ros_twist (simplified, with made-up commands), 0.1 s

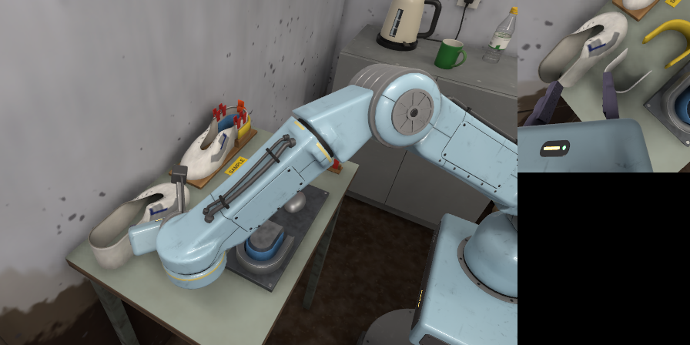R 648 321 126, 65 -49 -57, -60 -80 1, 65. Camera 322 631 638, 33 -66 -67, -87 -49 5

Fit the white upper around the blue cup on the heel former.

twist: {linear: {x: 0.234, y: 0.151, z: -0.017}, angular: {x: -0.09, y: -0.07, z: 1.26}}
gripper: {position: 0.065}
